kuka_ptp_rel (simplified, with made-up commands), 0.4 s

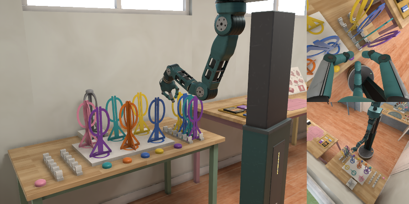R joints 7 16 100 -9 -67 144, 559 -151 1039, 14 -53 -83, -96 -27 1, 24, tips 0 -21 152, 18 10 153, -17 10 152. Torso joints 831. Base. Camera -618 1148 1416, 70 -68 -22, -70 -72 -2

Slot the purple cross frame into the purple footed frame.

PTP_REL {A1 6.67, A2 2.58, A3 -4.86, A4 -12.03, A5 -1.01, A6 14.20}
GRIP(25.0)
